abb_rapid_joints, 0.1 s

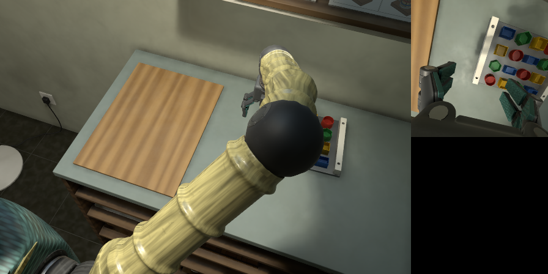R joints 148 33 8 97 -39 -56 10, 752 -439 149, 2 0 -100, 3 -100 0, 99. Torso joints 602. Base. Camera -14 -488 1091, 54 17 -82, 31 -95 1
MoveAbsJ [147.7,33.3,7.6,96.7,-39.4,-55.6,10.4], vmax, fine, tool0;
g_MoveTo 98.8;
Set_torso [601.7];
Set_base [0.0,0.0,0.0];

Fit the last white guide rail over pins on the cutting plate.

MoveAbsJ [149.8,33.5,7.2,97.6,-39.3,-56.9,10.4], vmax, fine, tool0;
g_MoveTo 100.1;
